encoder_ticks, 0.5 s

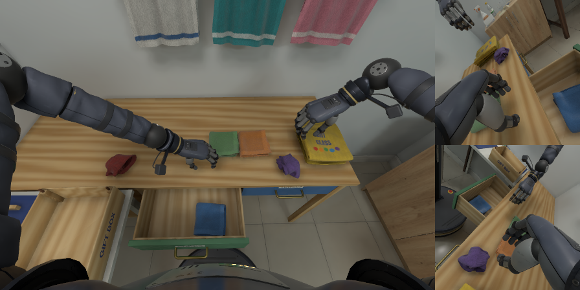R joints 80 64 -86 89 122 -76 -80, 490 -300 1014, 0 0 -100, -15 99 0, 28, tips 15 25 124, 21 68 125, 4 69 125, -12 68 122, -28 71 109. L joints 100 27 -146 103 36 11 43, 444 52 882, 2 -16 -99, -9 98 -16, 50, tips 15 -15 124, 21 -79 125, 4 -79 126, -13 -79 122, -28 -82 109. Torso joints 763. Base. Head 0 54. Camera 123 0 1464, 58 0 -81, 0 -100 0
2964,2774,1066,3056,3440,1181,1141,28,15,25,124,21,68,125,4,69,125,-12,68,122,-28,71,109,3191,2351,390,3219,2456,2178,2538,50,15,-15,124,21,-79,125,4,-79,126,-13,-79,122,-28,-82,109,763,0,0,2048,2049,2666

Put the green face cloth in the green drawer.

2963,2774,1066,3055,3441,1182,1139,29,15,25,124,21,68,125,4,68,125,-12,68,121,-28,70,109,3184,2213,379,2971,2209,2271,2840,50,15,-14,124,21,-80,125,4,-79,126,-13,-80,122,-28,-82,109,763,0,0,2048,2049,2666
